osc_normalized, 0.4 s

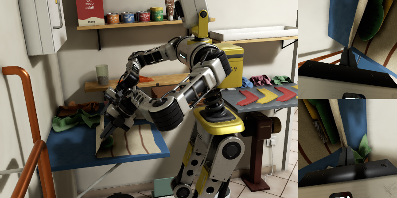R 465 -131 87, 67 -1 -74, 74 2 67, 2. L 465 124 87, 67 0 -74, -74 -2 -67, 2. Base. Camera 418 1219 588, -12 -94 -31, -99 14 -5

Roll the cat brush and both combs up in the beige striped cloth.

[-0.135, 0.006, -0.079, -0.002, -0.185, 0.001, 1.00, -0.132, -0.002, -0.083, -0.010, -0.192, -0.001, 1.00, 0.000, 0.000, 0.000]
